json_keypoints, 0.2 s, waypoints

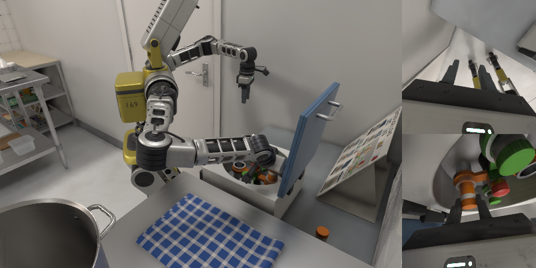R 393 -417 147, 50 40 -77, -62 79 0, 32. L 450 40 216, 0 0 -100, -59 -81 0, 46. Base. Camera 21 -1068 714, 16 85 -51, 98 -20 -3
{"right": {"points": [332.5, -465.3, 238.5, 409.3, -437.9, 146.6, 376.8, -396.7, 146.8]}, "left": {"points": [450.6, 40.2, 336.3, 431.1, 13.2, 216.5, 469.6, 66.2, 216.2]}, "base": [0.0, 0.0, 0.000]}

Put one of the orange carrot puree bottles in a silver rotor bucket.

{"right": {"points": [332.5, -465.1, 220.6, 406.1, -433.9, 128.7, 379.9, -400.6, 128.7]}, "left": {"points": [450.5, 40.2, 336.3, 431.1, 13.2, 216.5, 469.6, 66.2, 216.2]}}
